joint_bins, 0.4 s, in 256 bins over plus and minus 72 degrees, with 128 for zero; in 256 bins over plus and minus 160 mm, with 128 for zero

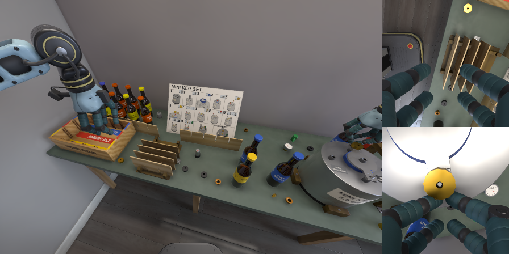R joints 100 58 -111 26 -76 89 85, 481 -646 954, 0 0 -100, 48 88 1, 2, tips 17 -10 129, 19 8 128, -19 10 129, -19 -9 129. L joints 122 61 -104 107 -71 99 47, 439 261 1071, 0 0 -100, 100 0 0, 30, tips 18 23 131, 19 -23 131, -19 -23 131, -19 23 131. Torso joints 668. Base. Head 0 45. Camera 138 -3 1370, 70 0 -71, 0 -100 0

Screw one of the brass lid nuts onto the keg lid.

127 127 128 127 128 128 127 53 128 124 129 128 129 128 128 128 128 128 127 128 128 128 128 128 128 128 128 71 128 128 128 128 128 128 128 128 128 128 128 128 128 128 128 128 128 128
